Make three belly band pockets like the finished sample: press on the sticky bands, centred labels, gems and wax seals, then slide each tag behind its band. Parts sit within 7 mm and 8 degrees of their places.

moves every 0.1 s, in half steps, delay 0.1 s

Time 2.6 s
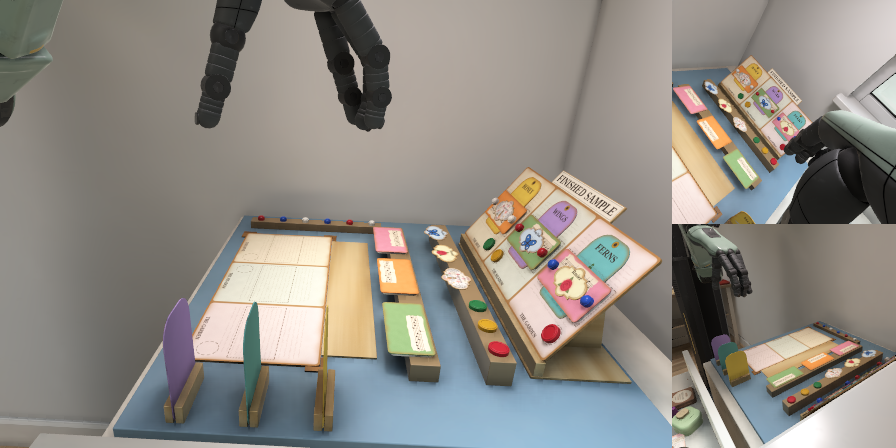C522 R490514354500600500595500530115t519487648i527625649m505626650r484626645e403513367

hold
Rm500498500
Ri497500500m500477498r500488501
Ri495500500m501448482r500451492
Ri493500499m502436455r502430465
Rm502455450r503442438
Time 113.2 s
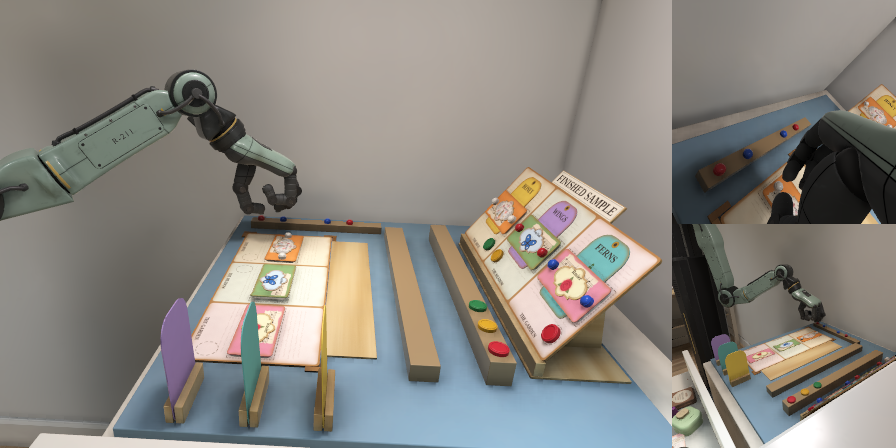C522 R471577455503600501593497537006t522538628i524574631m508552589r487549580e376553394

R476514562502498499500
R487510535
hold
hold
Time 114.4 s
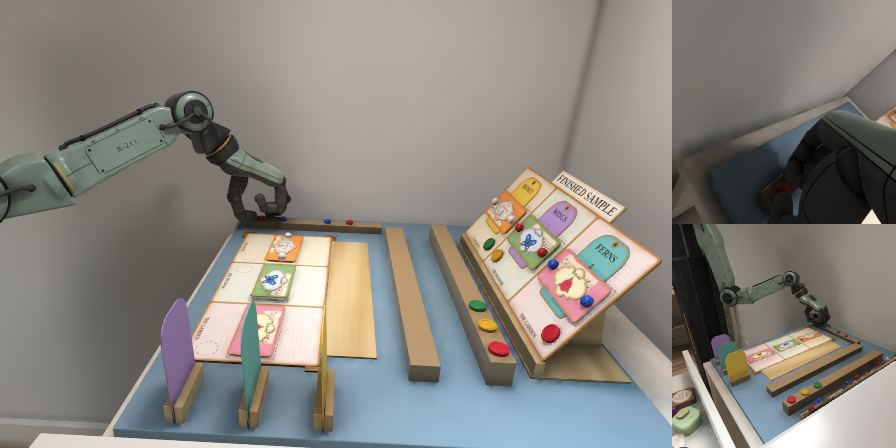C522 R466587468503600501592497539006t522538628i524574631m508552589r487549580e375552397

hold
Rt500503500i500497500
Rt500504500i500495500
hold
Rt500503500i501495500
Ri500500499
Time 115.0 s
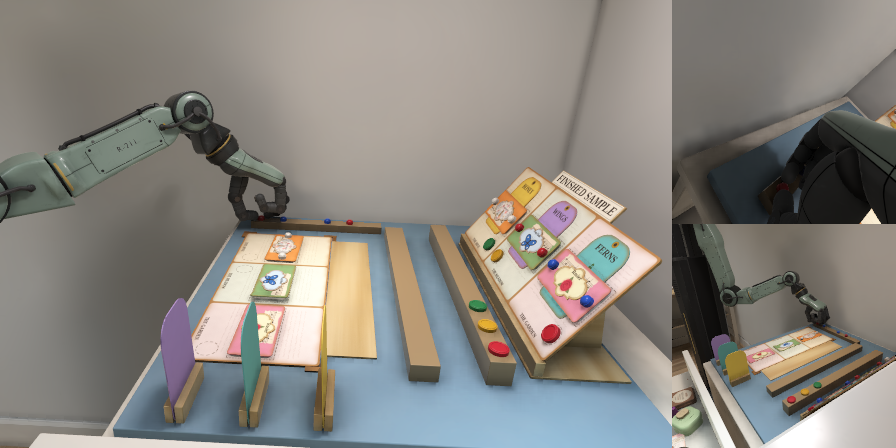C522 R466587468503600501592496539001t522542628i524571631m508552589r487549580e375552397

Rt500503500i500500499
Rt500499500i500498499
Rt501500499i501496499m500500497r500500497
R500496500m500500496r500500496
R499488498t500501499m500500496
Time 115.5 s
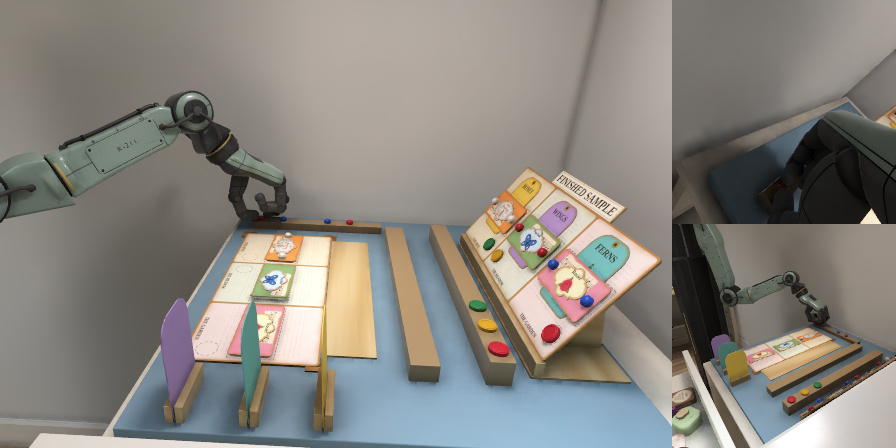C522 R466587468503600501592496539000t523542628i524570631m508552588r487549578e375552397

R506472480t500502499i500497499m500500496r500500497
R516458449t500503499m500500496r500500497
R525462420500502500500t500502499r500501497
R531480404500504500500
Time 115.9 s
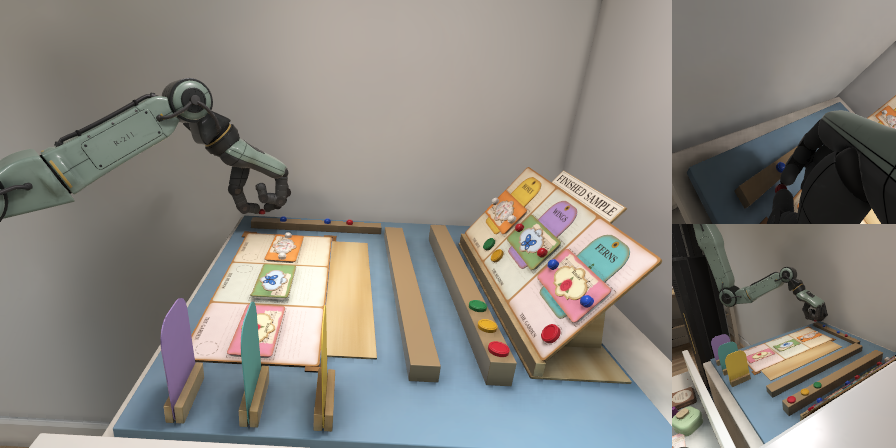C522 R468580461504600502592496539000t522542628i524569631m508552582r487549574e375553396

R530494398498506501500
R532500397498508501500
R531504400500508500500t500503499
R530506402500506500500m500501499
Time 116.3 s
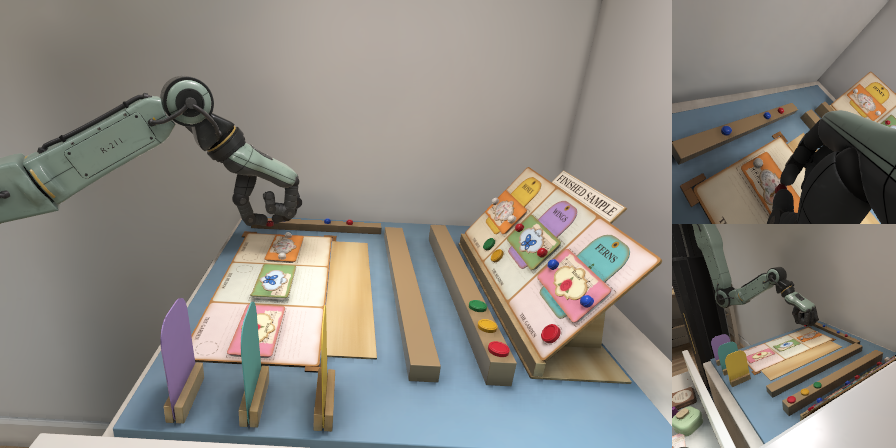C522 R476579436503600502594496534000t522541628i524568631m508552582r487550573e373553390

R526512413498504501500r500500499
R521522431
R515522456
R507510481
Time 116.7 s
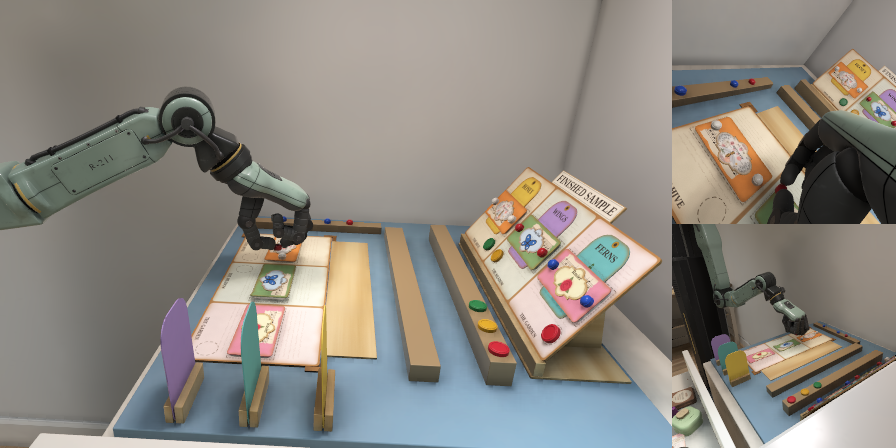C522 R481583420503600502595497532000t522542628i524568631m508553581r487550572e373553388

hold
hold
Rm500500501r500500501
R500512500
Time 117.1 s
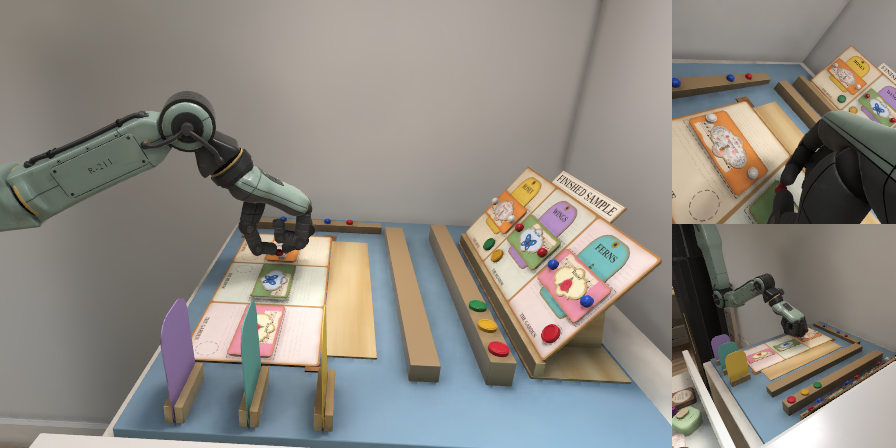C522 R481583420503600501595497532000t522542628i524568631m508553581r487550572e372553388

R499530498
R499534498
R498524501
R498514501
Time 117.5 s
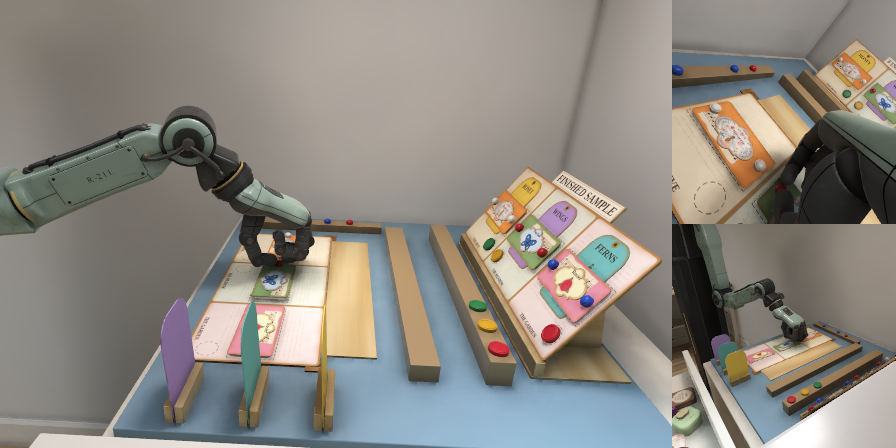C522 R481589420503600501595497532000t522542628i524568631m508553582r487550573e371553387

R500506500
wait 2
R500502500t500501500i500499500
R500500500t500501500i500500501
R500498500t500499500i500501500
hold
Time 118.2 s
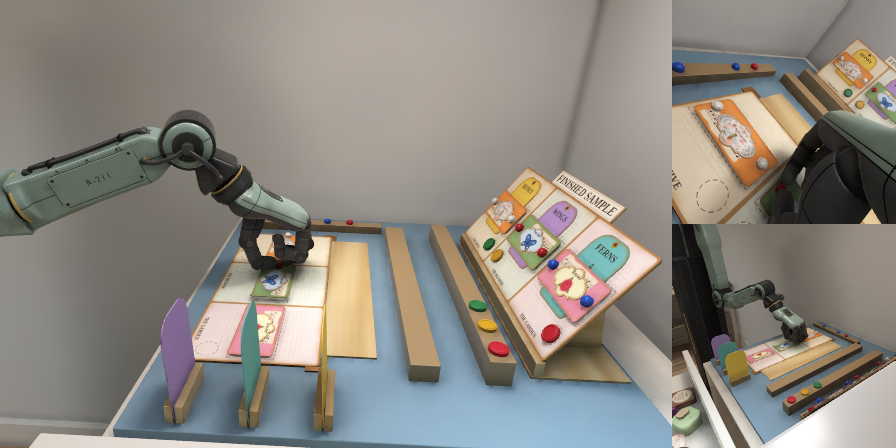C522 R481589420503600501595497532000t522542628i524569631m508553582r487550573e371554387

R500494500t500498500i500502500
R500490500t500496500i499505500m500500502r500499503
R503482501t500497500m500499505r500499505
R504474505m500499506r500499505
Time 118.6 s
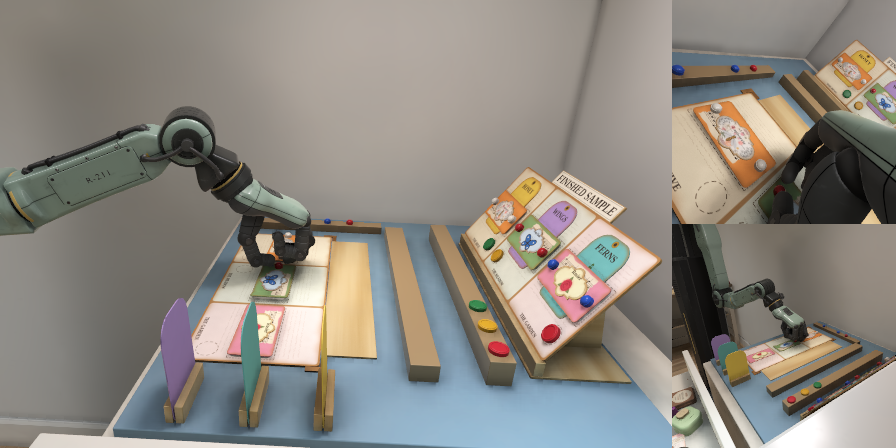C522 R481588420503600501595497532005t522539628i524572631m508553583r487549574e371554387

R517460523m500500505r500500504
R531452543
R546462560500498500500
R553480572500496500500m499500501
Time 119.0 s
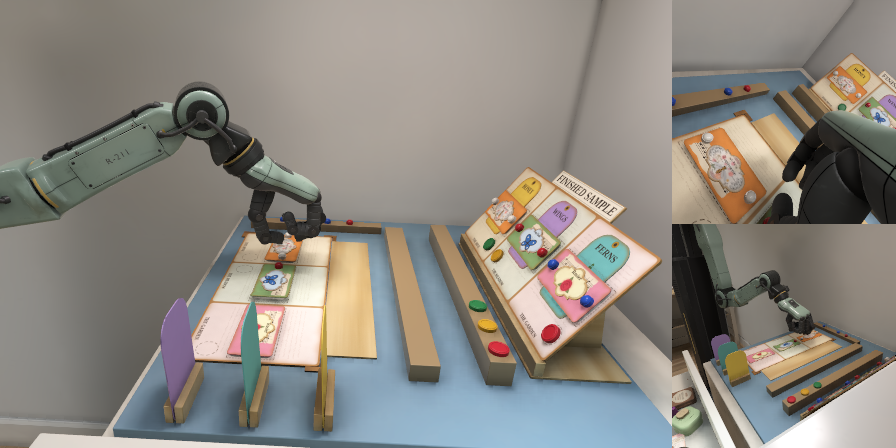C522 R487578428503600501594497533007t522537628i524574631m508553589r487549579e381552391

R556492578500494500500
R556498578
R556500578502496499500
R556500578502494499500
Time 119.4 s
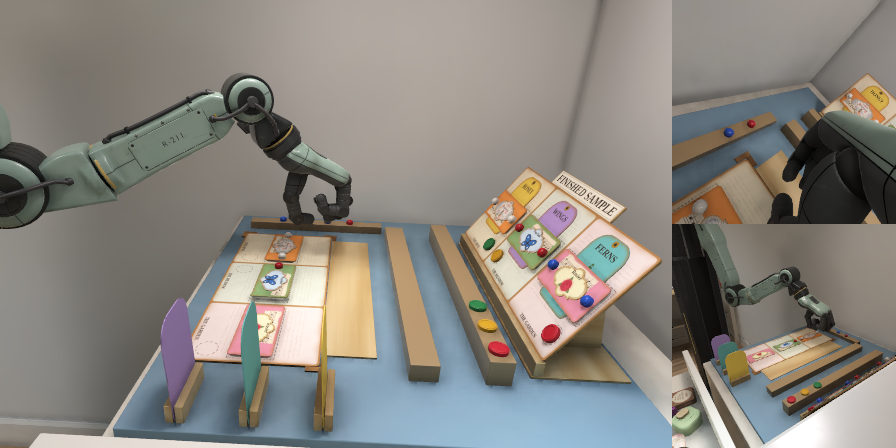C522 R498577443502600501594498535007t522537628i524574631m508552589r487549579e392549397

R554502574501494497500
R552506570501496497500
R546512560
R535514548
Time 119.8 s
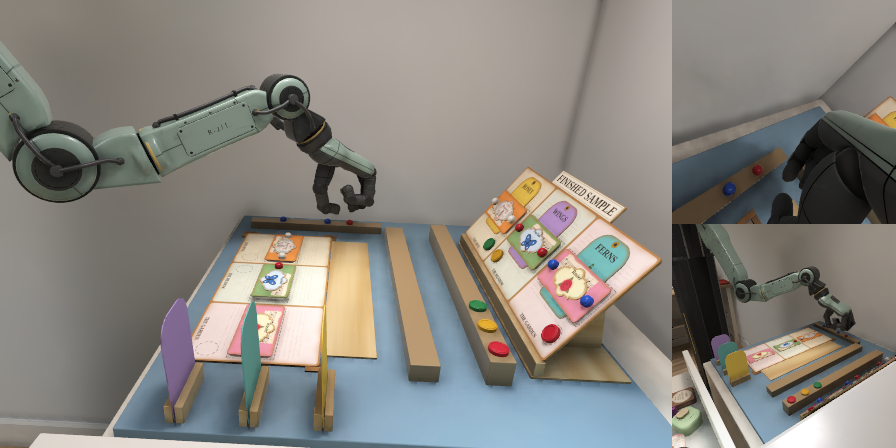C522 R510578459502600501592498539007t522537628i524574631m508552589r487549579e405542406

R518510525
R505502506
hold
R499500498
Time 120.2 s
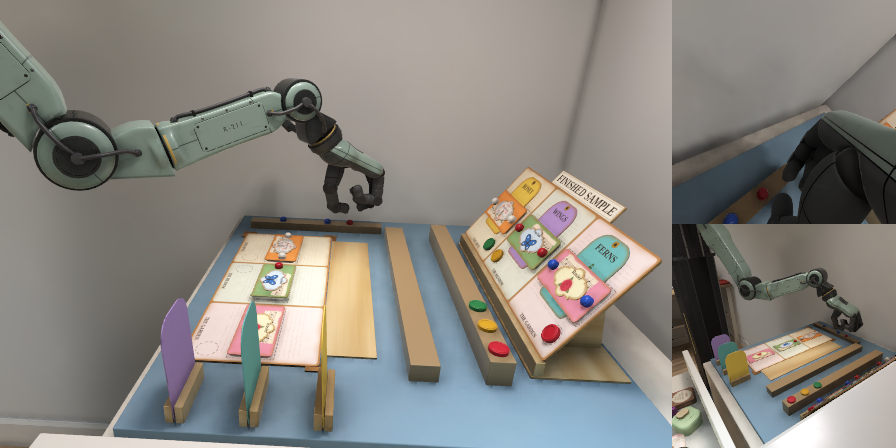C522 R513580464503600501592497539007t522537628i524574631m508552589r487549579e410539409

hold
hold
R495522509500498500500
R491540518
